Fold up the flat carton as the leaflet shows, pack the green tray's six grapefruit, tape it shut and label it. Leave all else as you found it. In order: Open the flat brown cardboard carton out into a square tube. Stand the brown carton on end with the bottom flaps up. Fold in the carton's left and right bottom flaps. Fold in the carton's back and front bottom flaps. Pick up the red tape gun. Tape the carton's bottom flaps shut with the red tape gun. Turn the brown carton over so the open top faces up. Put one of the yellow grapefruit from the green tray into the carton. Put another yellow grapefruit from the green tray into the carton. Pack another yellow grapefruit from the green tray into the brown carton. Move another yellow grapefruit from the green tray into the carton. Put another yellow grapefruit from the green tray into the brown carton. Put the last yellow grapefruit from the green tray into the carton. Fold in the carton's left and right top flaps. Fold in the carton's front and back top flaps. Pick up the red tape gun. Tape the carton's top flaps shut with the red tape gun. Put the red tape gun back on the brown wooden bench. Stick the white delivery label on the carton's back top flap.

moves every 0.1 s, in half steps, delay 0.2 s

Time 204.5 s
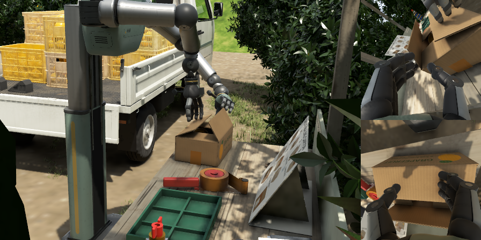C517 R517627710507598480535517592076t500447645i523541647m500541647r477542646e505517664 L557632741495519402450584519026t500523645i523479645m500479646r477479647e506559837

R473428507t500510500i500495500m500495500r500494500e488408521 L501432509
R488456504t500510500i500495500m500495500r500495500e491448511 L500416503
R496468498t500510500r500496500 L499410498i500500501
R499468496t500511500 L498408497
R499470496t500502500i500497500m500498500 L496410495
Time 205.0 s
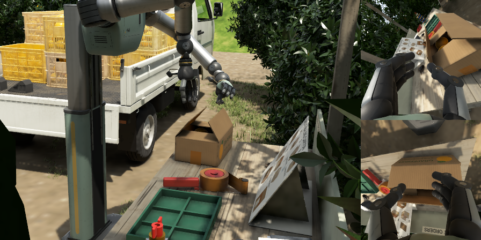C517 R512610712507598479535517592052t500460645i523531647m500530647r477531647e503499666 L558613743495519402450584519026t500523645i523479646m500479646r477479647e503548845

R497472500t500508498i500494499m500495499r500494499 L496412498
R496482501t500502500i500499500m500499500r500499500 L497446500
Rt500502500 L497482500
Rt500502500m500502500r500502500
Rt500502500i500502500
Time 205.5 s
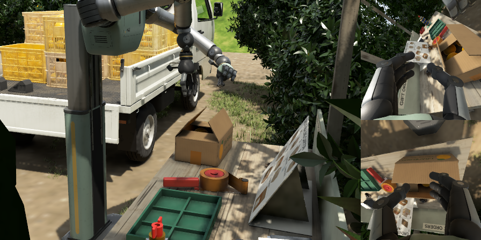C517 R512605712507598479535517592042t500467645i523527647m500527647r477528647e502495665 L557596742495519402450584519026t500523645i523479647m500479646r477479647e500540850

hold
hold
hold
hold
hold
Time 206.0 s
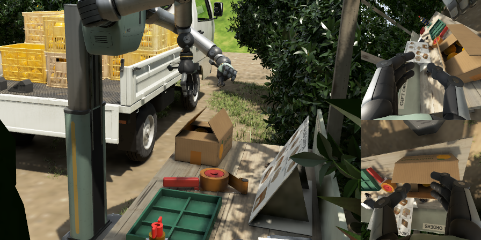C517 R512605712507598479535517592042t500469645i523529647m500529646r477529646e502495665 L558596742495519402450584519026t500523645i523479647m500479646r477479647e501540850

B500499500
B501494500
B503484501
B506471501
B507460501
B509452501
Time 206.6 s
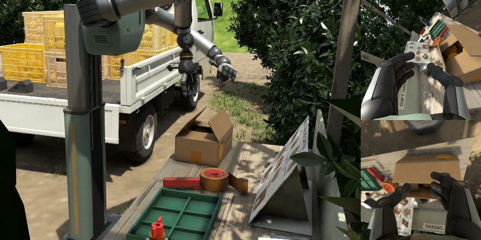C517 R512605709506597479535518592042t500469645i523529647m500529646r477529646e501495658 L557597739495519402449584518026t500523645i523479647m500479646r477479647e500540843

B511444502
B512439502
B511437502
B511437502
B511441502
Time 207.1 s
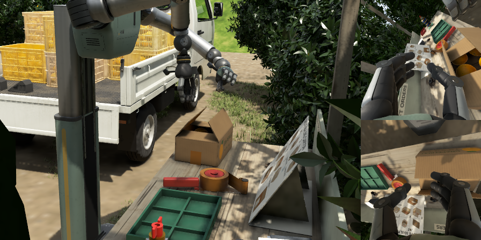C517 R508605678507598479535517592042t500469645i523529647m500529646r477529646e498495627 L553596709496519402449584519026t500523645i523479647m500479646r477479647e495540812

B511444501
B509452501
B508459501
B506468501
B504480501
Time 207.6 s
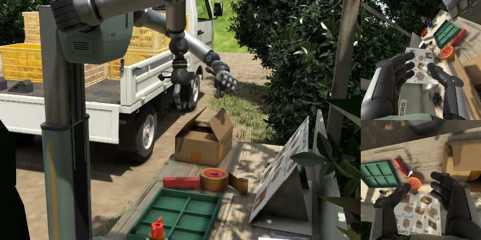C517 R505605647507598480534517592042t500469645i523529647m500529646r477529646e495495599 L550596678497519402449584518026t500523645i523479647m500479646r477479647e491540784

R498498504 B502491501
hold
hold
hold
hold
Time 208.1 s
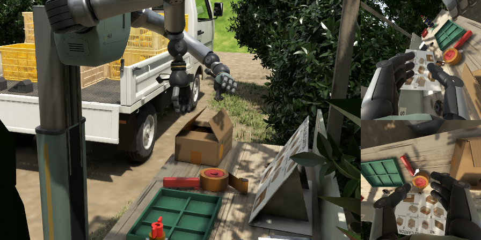C517 R504605640507598479534517592042t500469645i523529647m500529646r477529646e494495594 L549596672497519402449584518026t500523645i523479647m500479646r477479647e490540779

hold
hold
hold
hold
hold
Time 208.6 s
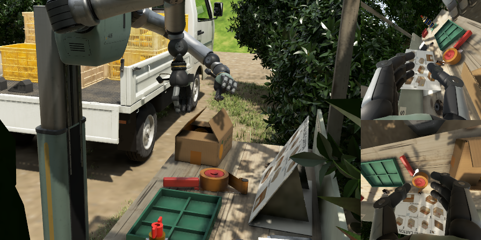C517 R504605640507598479534517592042t500469645i523529647m500529646r477529646e494495593 L549596671497519402449584518026t500523645i523479647m500479646r477479647e490540778

R498500497502474506500 Lt500501500i500499500m500499500r500499500
R499502491504450512500 Lt500505500i500496500m500496500r500496500
R499504488504442512500 Lt500508500i500493500m500492500r500492500
R501506487504440512500 Lt500510500i500490500m500490500r500490500
R502508486505440511500e496492478 Lt500511500i500489500m500489500r500489500
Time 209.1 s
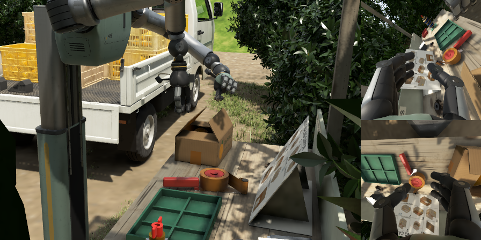C517 R504605640506598483510517598042t500469645i523529647m500529646r477529646e494494590 L549596672497519402449584518031t500525645i523476647m500477646r477477647e490540779

R503510483505438511500e495490476 L497498500t500512500i500488500m500489500r500489500
R502512479504440509500e495492476 Lt500513500i500488500m500488500r500488500
R503516478503440508500 Lt500513500i500488500m500488500r500488500
R504518475505440506500 Lt500513500i500488500m500488500r500488500
R504520472505440506500 Lt500513500i500488500m500488500r500488500
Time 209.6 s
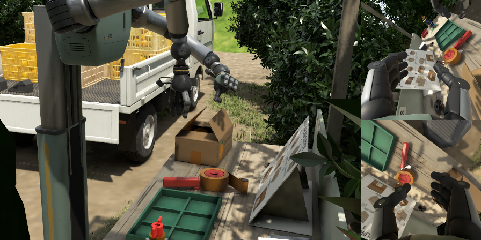C517 R506609636504599490453511588042t500469645i523529647m500529646r477529646e493492584 L549596672497519402449584518063t500541646i523460647m500460647r477460647e490540779

R506522471504438505500 Lt500512500i500489500m500488500r500488500
R506524471504438505500 Lt500510499i500491499r500491499
R506524471502440503500e498500487
R508526470504440502500e497498490 Lm500498500
R506526468504440502500e498506484 Lr500499500
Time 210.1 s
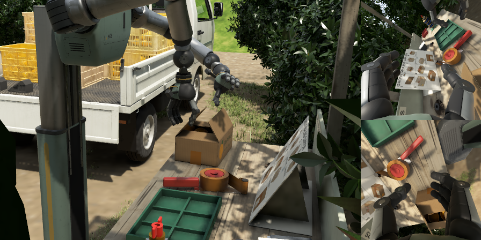C517 R508615628502600495412504547042t500469645i523529647m500529646r477529646e492493577 L549596672497519402449584518096t500557645i523444647m500444647r477444647e490540779

R506528468501440502500e501528467 Lm500499500
R506530468501438502500e501550454
R506532468503438500500e498552450
R506534468503438500500e496556454
R506534471500438500500e494562455
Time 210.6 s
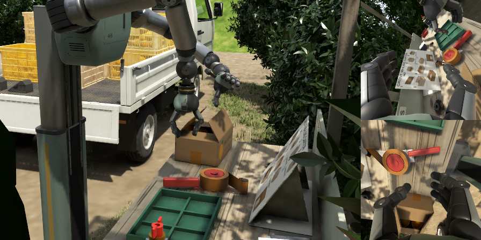C517 R510623620502600499400502491042t500469645i523529647m500529646r477529646e491501568 L549596672497519402449584518099t500559645i523442646m500442647r477442646e490540779

R506532474500440500500e491564457
R506534474500438500500e490554463
R506534474499438498500e492546476
R507534475499438498500e497536485
R503534480500440500500e495534489 Le505506496
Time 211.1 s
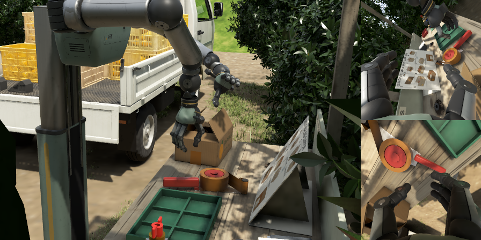C517 R513633612501600501422501437042t500469645i523529647m500529646r477529646e489516557 L549596672497519402449584518099t500559645i523442646m500442647r477442646e490540779

R501534482500438500500e496528495
R503532483499438498500e495532494
R502534489499438498500e498534501
R499534491498440501500e498532501
R501528494498442501500e501524509
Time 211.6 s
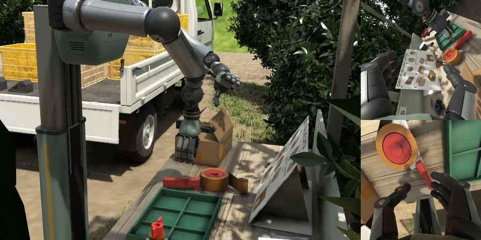C517 R514643608500600501469501405042t500469645i523529647m500529646r477529646e487525555 L549597672497519402449584518099t500559645i523442646m500442647r477442646e490540779

R498516497500464500500
hold
R496500498
hold
R497506500t500501500i500498500m500499500r500499500
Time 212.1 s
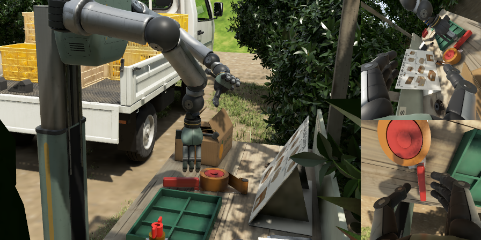C517 R514648607499600501502501400042t500469645i523529647m500529646r477529646e487528556 L549596672497519402449584518099t500559645i523442646m500442647r477442646e490540779

R497544500t500505500i500495500m500495500r500495500e495550506
R497580500i500495500e493574515
R496572498500500500500t500505500i500495500m500496500r500495500e497562522
R499544498t500505500i500494500m500496500r500495500
R499520498t500505500i500494500m500496500r500495500
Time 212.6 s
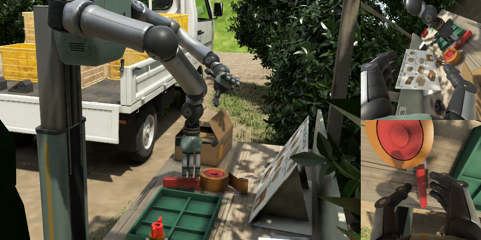C517 R514660607499600500502500400034t500473645i523525647m500525646r477525646e486539558 L549597672497519402449584518099t500559645i523442646m500442647r477442646e490540779

Rt500505500i500494500m500496500r500495500
Rt500505500i500494500m500496500r500495500
Rt500505500i500494500m500496500r500495500
R497498500t500505500i500500499m500496500r500495500
Rt500499500i500501499m500496500r500499500
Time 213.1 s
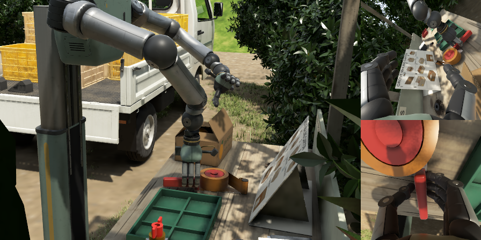C517 R514664607499600500502500400022t500479645i523517647m500519646r477518647e486541559 L549596672497519402449584518099t500559645i523442646m500442647r477442646e490540779

Rt500499500m500496500
Rt500506498i500495499m500498499r500496499
Rt500517494i500490498m500494498r500491497
Rt500525489i500486496m500490496r500488496
Rt500526488i500486495m500488496r500487495
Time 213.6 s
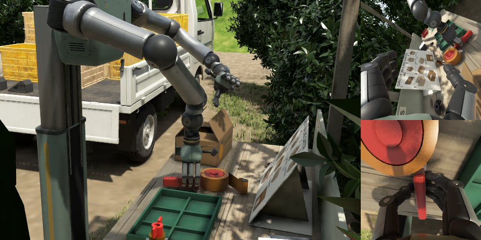C517 R514664607499600500502500400019t500480645i523517646m500516647r477516647e486541559 L549596672497519402449584518099t500559645i523442646m500442647r477442646e490540779

R497496500501500502500r500486495
R498488497511500505500m500488495
R500480493522500506500
R501472487533500508500i500486495
R502468486540500510500
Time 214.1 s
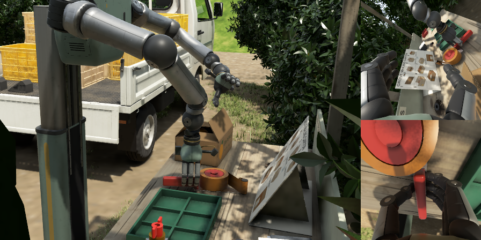C517 R514663607497600506502506400016t500482645i523516646m500516646r477515647e484540555 L549596672497519402449584518099t500559645i523442646m500442647r477442646e490540779

R503464480545500514500
R506464478551500515500
R507468475553500515500
R507472472553500515500
R508476467555500517500
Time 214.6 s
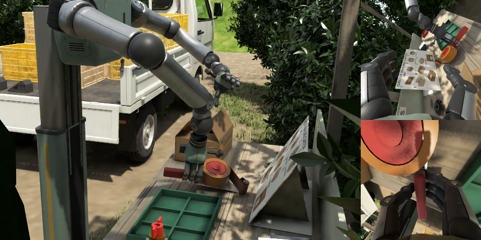C517 R515654603486589544499545410016t500482645i523516647m500516646r477515647e475540541 L549596672497519402449584518099t500559645i523442646m500442647r477442646e490540779

R507476465553500515500
R506460468549500513500
R506440474541500512500
R506416474534500510500i500484493r500488495
R503406478530500508500
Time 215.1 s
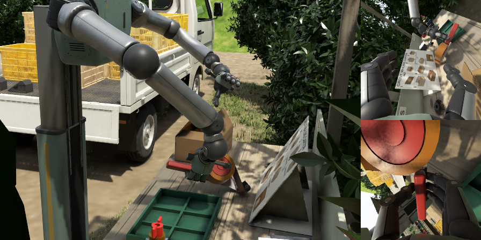C517 R518645595476556580489580441016t500482645i523517647m500516646r477514646e474546543 L549596672497519402449584518099t500559645i523442646m500442647r477442646e490540779

R501436484
R496478495506500501500
hold
hold
R497450500 Lt500501500i500499500m500498500r500499500
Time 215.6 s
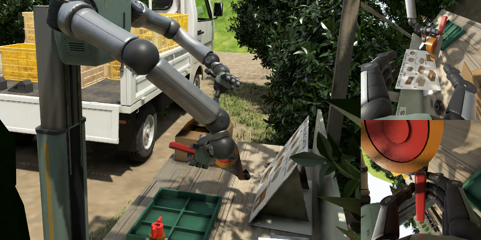C517 R519630591474540588484588455016t500482645i523518647m500516646r477514646e474543541 L549596672497519402449584518099t500559645i523442646m500442647r477442646e490540779

R497400500i500482493 Lt500502500i500498500r500498500
R499378498i500480493r500490497
R496382498
R497382500
R497384500
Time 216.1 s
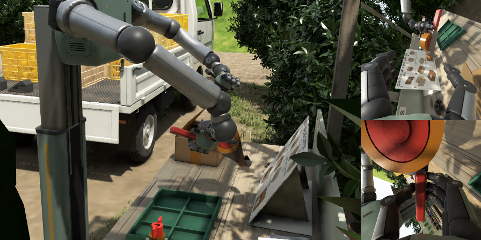C517 R519610591474541588484588455016t500482645i523518647m500516646r477514646e468528531 L549596672497519402449584518102t500561645i523440646m500441647r477440646e490540779

R500384500
R497394500
R496432501
R497476500
hold
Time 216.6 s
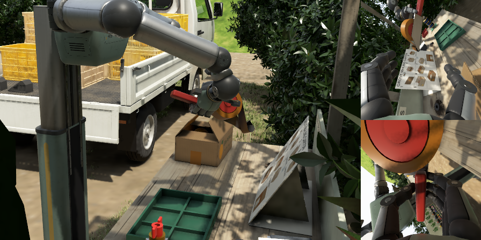C517 R519581591474541587485588454016t500482645i523518647m500516646r477515646e461514524 L549596672497519402449584518103t500561645i523440646m500441647r477440646e490540779

hold
hold
hold
R496498501502500496500i500480491
hold
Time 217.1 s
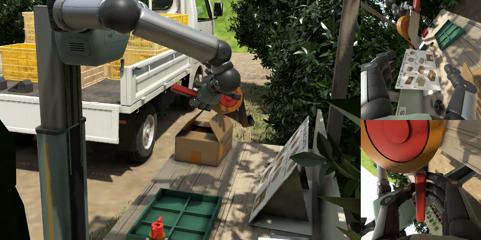C517 R519580591474541588484588455016t500482645i523518648m500516646r477515646e462514525 L549596672497519402449584518103t500561645i523440646m500441647r477440646e490540779

hold
R497496500
hold
hold
B500501499
B498505497
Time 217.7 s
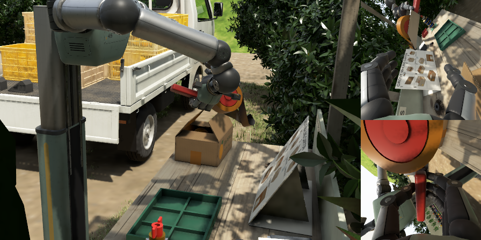C517 R519580591474540588485588455016t500482645i523518647m500516646r477515646e461514525 L549596672497519402449584518103t500561645i523440646m500441647r477440646e490540779

B496510494
B494516491
B492522488
B489528486
B488532483
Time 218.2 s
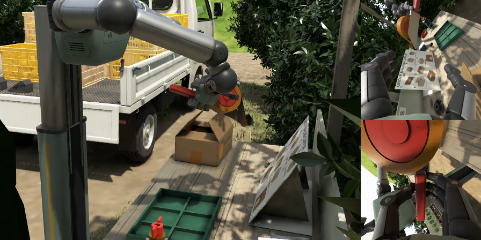C517 R517580594476540588484588456016t500482645i523518647m500516646r477515646e457514530 L549596674495519402450584519103t500561645i523440646m500441647r477440646e493540784

B487536480
B485541477
B483546475
Rt500523489i500480491m500488496 B482550472
B481554470
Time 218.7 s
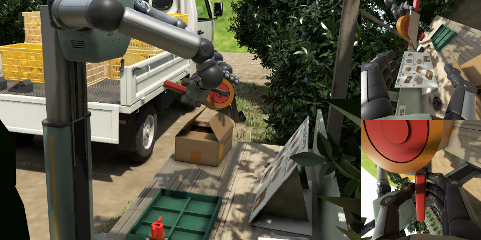C517 R511580607482540590480588457016t500482645i523518647m500516646r477515646e446514549 L549596684487519403451584523103t500561645i523440646m500441647r477440646e502540799

B480557469
B478560468
B478561466
B477564465
B477567463
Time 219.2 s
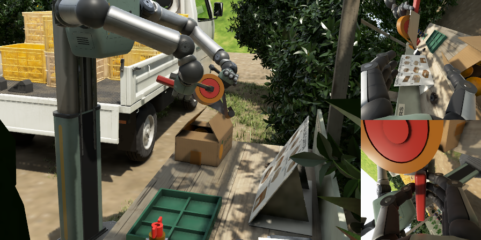C517 R504580629493540591476588459016t500482645i523518647m500516646r477515646e432514579 L551596701476519405454584529103t500561645i523440646m500441647r477440646e518540820

B476568463
R500496503499498496500 B476568463
B476568463
R498498501500500497500 B476569462
B477568463
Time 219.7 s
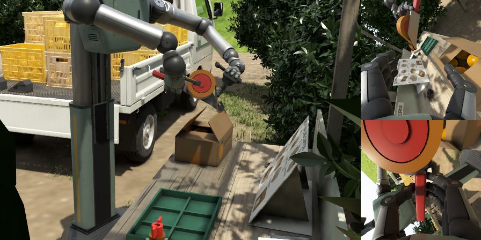C517 R499580655506541591471588463016t500482645i523518647m500516646r477515646e421513617 L555596720463519409459584535103t500561645i523440646m500441647r477440646e540540843

B477566464
Ri500479490r500490497 B477565464
B478562465
B479561467
B479559468
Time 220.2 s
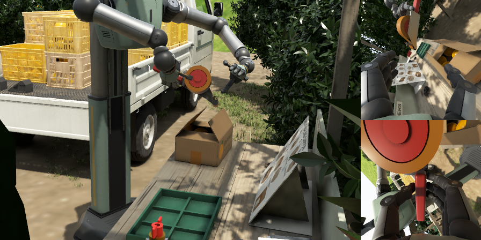C517 R498580682519540589466588467016t500482645i523517647m500516646r477515646e415514655 L563596739450519415464584540103t500561645i523440646m500441647r477440646e565540862

B480556469
B481552471
B482548474
B484543476
B486540478
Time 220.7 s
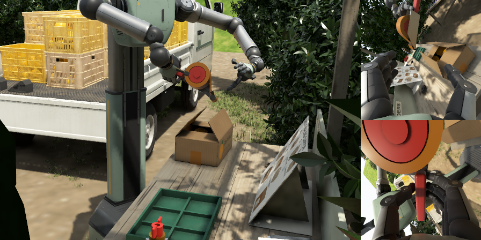C517 R500580705529541587462588472016t500482645i523517647m500516646r477515646e415514686 L571596753441519422469584544103t500561645i523440646m500441647r477440646e587540875

B487535481
B489530484
B491525486
B493520489
B494514492
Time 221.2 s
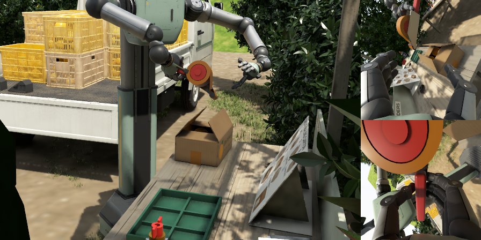C517 R503580719536540584460588475016t500482645i523517647m500516646r477515646e416514705 L577596761435519427473584546103t500561645i523440646m500441647r477440646e601540881

B496509495
hold
hold
hold
hold
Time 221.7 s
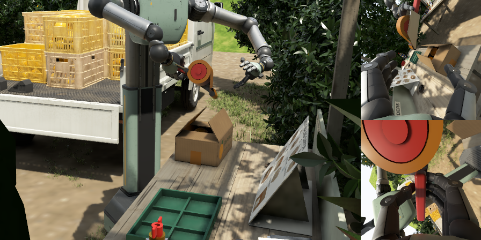C517 R504580723538540583460588475016t500482645i523517647m500516646r477515646e417514710 L579596764433519428474584547103t500561645i523440646m500441647r477440646e604540883

hold
hold
R498488494509522509500 L494498495495512479500
R497482480520546517500 L485498483490526460500
R492484459526554518500 L474500467489530454500
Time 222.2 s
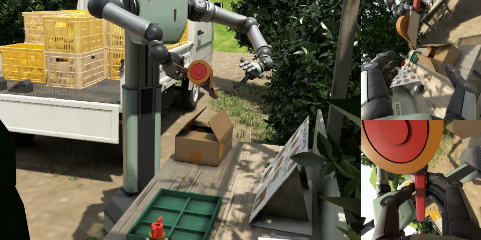C517 R504580722539540583458588477016t500482645i523517647m500516646r477515646e413516710 L579597764433520429476585547103t500561645i523440646m500441647r477440646e605539882

R494490440527556517500 L464502454490530453500
R500498426529554516500 L457506445490530453500
R506502416529554513500 L452508438490530453500
R508508405531552512500 L449512431489530454500
R507516398531552509500 L443514425489530454500
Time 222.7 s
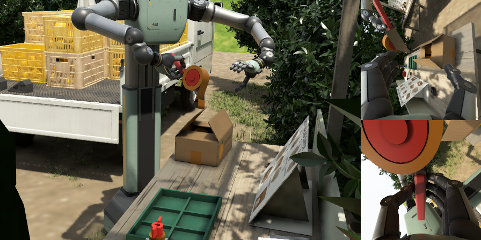C517 R505578706570531565442578526016t500482645i523517647m500516646r477515646e396531715 L570599752429544445527589536103t500561645i523440646m500441647r477440646e608538862

R510522391533552508500 L438516422490530453500e491484383
R510528389535552504500 L438516422490528453500e484478380
R513532389536554501500 L438518422487528452500
R514536398534552500500 L441522426489528454500
R516540407534550495500 L444524430489528454500
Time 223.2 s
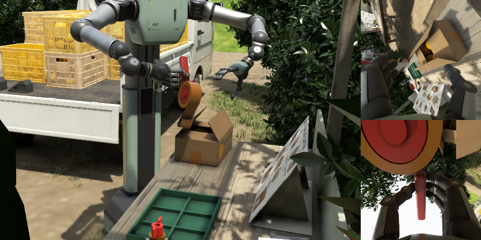C517 R507585676592521533461555574016t500482645i523517646m500516646r477515647e397545718 L555604731440568459571570513103t500561645i523440646m500441647r477440646e604534832

R517546418536550491500 L448526436489528454500
R518550433537552490500 L454528447489530454500
R516552451535550487500 L462528458489530454500
R516556478534550482500 L473530473489528454500
R517554500531546482500 L484530485488526457500e457480445
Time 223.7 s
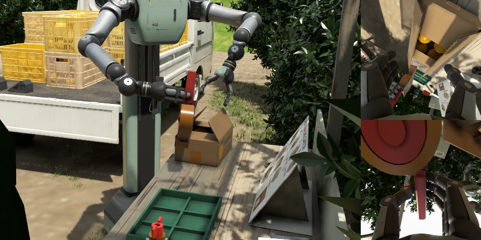C517 R511598651599510492505524597016t500482645i523517646m500516646r477515647e403563725 L541612713463586464593533482103t500561645i523440646m500441647r477440646e591529805

R511532509519530489500 L492518496493516473500e471486464
Le489496488
hold
R505496506498500501500 L500500503500500500500
hold
